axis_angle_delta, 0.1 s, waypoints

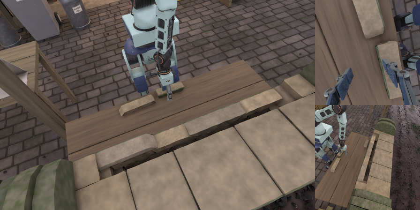R 321 -19 75, 1 1 -100, -100 3 -1, 78. Base. Camera 962 -235 919, -57 13 -81, 36 93 -10

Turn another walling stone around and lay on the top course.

position: 0.1 0.0 0.1; rotation: -0.76 -0.65 0.05 0.1
base: -4.9 3.4 0.0
